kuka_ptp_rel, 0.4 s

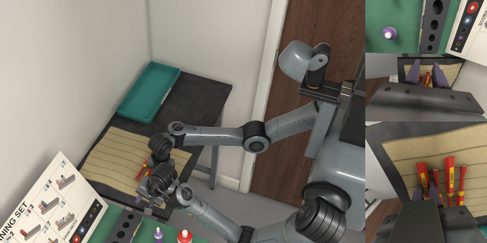R joints 48 -18 -10 45 -46 -96 -23, 603 31 858, 2 0 -100, 100 -3 2, 19. L joints 25 -5 2 106 -14 -109 -79, 580 214 975, 37 -1 -93, 93 -2 37, 33. Torso joints 411. Base. Camera 156 922 2292, 25 -62 -74, -93 -38 0

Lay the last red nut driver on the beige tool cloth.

R: PTP_REL {A1 0.68, A2 -0.06, A3 0.11, A4 -1.37, A5 0.73, A6 0.26, A7 -0.50}
R: GRIP(0.4)
L: PTP_REL {A1 0.11, A2 0.01, A3 -0.01, A4 -0.12, A5 0.01, A6 0.04, A7 0.01}
